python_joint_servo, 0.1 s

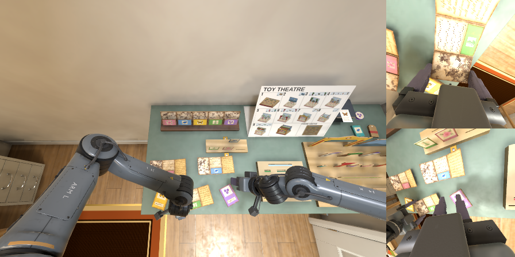R joints 43 67 -93 130 -35 -37 127, 266 -187 137, 18 30 -94, 0 -95 -31, 26. L joints 58 8 -126 103 -64 -38 114, 172 69 25, -3 10 -99, -96 -27 0, 88. Torso joints 743. Base. Head 0 69. Camera 216 0 890, 36 0 -93, 0 -100 0
right.servo_j([0.747, 1.165, -1.621, 2.269, -0.617, -0.643, 2.223])
right.gripper.move(0.026)
left.servo_j([1.009, 0.140, -2.193, 1.804, -1.117, -0.657, 1.982])
left.gripper.move(0.088)
torso.move(0.743)
base.move(0.000, 0.000, 0.000)
head.move(-0.002, 1.200)

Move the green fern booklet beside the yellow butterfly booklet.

left.servo_j([1.009, 0.139, -2.193, 1.804, -1.119, -0.656, 1.983])
left.gripper.move(0.094)
